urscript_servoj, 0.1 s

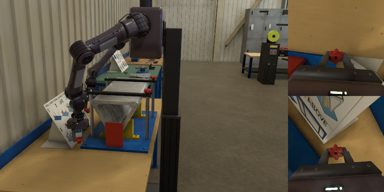R joints 62 35 -118 58 -30 7 59, 506 -272 70, 11 17 -98, 88 -48 2, 42. L joints 64 34 -124 78 -38 -12 -132, 396 225 65, 0 0 -100, 100 6 0, 42. Torso joints 930. Base. Camera -123 1587 715, 11 -96 -27, -99 -12 2
servoj([1.0812, 0.6090, -2.0630, 1.0068, -0.5192, 0.1154, 1.0316]) # right
rq_move(158) # right
servoj([1.1161, 0.6000, -2.1616, 1.3606, -0.6684, -0.2063, -2.3060]) # left
rq_move(159) # left
set_torso([0.930])
set_base([0.000, 0.000, 0.0000])

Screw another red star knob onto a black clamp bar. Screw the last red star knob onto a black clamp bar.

servoj([1.1811, 0.6555, -2.1207, 1.1267, -0.5540, 0.0935, 0.8889]) # right
rq_move(181) # right
servoj([1.1397, 0.6209, -2.1460, 1.3538, -0.6936, -0.1885, -2.2860]) # left
rq_move(181) # left
set_base([0.000, 0.000, 0.0001])
